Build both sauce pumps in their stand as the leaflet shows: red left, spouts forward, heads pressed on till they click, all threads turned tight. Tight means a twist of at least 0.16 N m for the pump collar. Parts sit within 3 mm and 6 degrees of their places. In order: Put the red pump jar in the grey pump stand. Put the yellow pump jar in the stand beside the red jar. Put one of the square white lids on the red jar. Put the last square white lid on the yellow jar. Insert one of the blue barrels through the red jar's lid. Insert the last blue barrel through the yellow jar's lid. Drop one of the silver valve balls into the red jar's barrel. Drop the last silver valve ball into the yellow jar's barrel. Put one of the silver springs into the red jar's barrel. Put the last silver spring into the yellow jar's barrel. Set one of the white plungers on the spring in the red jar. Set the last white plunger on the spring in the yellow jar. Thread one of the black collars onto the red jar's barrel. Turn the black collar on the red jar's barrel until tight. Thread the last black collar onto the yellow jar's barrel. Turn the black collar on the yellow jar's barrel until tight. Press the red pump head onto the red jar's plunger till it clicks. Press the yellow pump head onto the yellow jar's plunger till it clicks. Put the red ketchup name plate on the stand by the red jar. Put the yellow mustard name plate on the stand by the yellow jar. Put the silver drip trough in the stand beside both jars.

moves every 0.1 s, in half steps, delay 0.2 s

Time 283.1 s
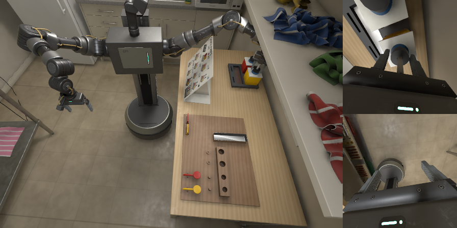C557 R373701387500600500400500496110e335620436 L656704479501600500586499450055e589626497

hold
hold
hold
L500500500500548500500
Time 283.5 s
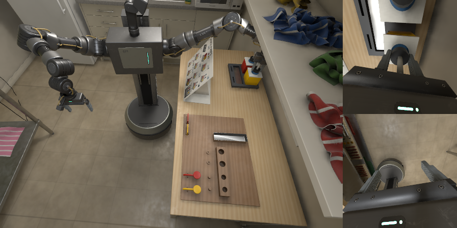C557 R373701387500600500400500496110e335620436 L655704479500600500596500474044e590628497

L500500500500592500500
L500500500500620500500
L500500500500622500500
L500500500500622500500
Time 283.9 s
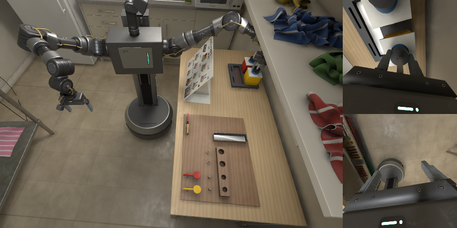C557 R373701387500600500400500496110e335620436 L656704479500600500573500431044e589626496

L500500500500622500500
L500500500498620500500
L500500500498620500500
L500500500500622500500
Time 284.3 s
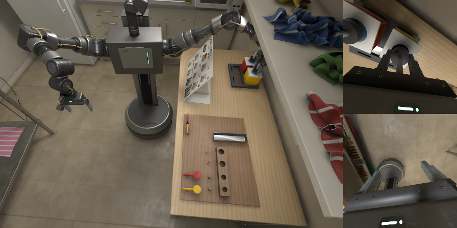C557 R373701387500600500400500496110e335620436 L656705479500600500500500400044e586623495

L500500502500624498500
L500500500500622498500
L500500500500620500500
L500500500500622500500
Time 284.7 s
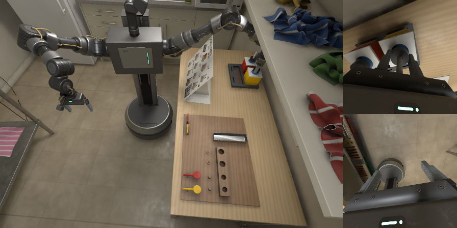C557 R373701387500600500400500496110e335620436 L656705479500600500427500432044e585621492

L500500500500624500500
L500500500500622500500
L500500502500616500500
L500500502500590500500
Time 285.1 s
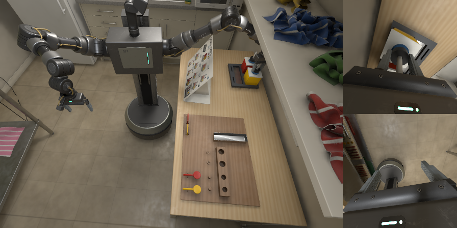C557 R373701387500600500400500496110e335620436 L656705479500600500400500498044e584621490

L500500502500564500500
L500500500500546500500
L500500500500542500500
L500500500500540500500
